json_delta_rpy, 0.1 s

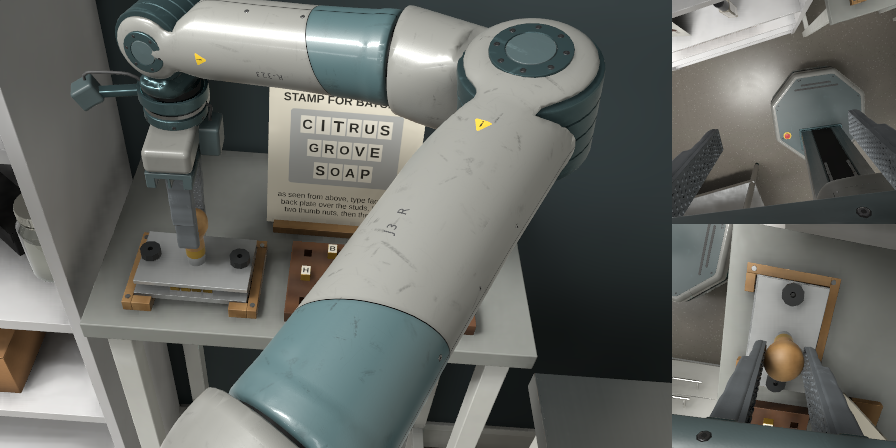R 551 -86 1001, 0 0 -100, 99 16 0, 36. L 331 161 1233, 0 0 -100, 0 -100 0, 128. Camera 6 -332 1611, 69 9 -72, 19 -98 6

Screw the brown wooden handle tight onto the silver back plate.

{"right": {"grip": 0.21}}
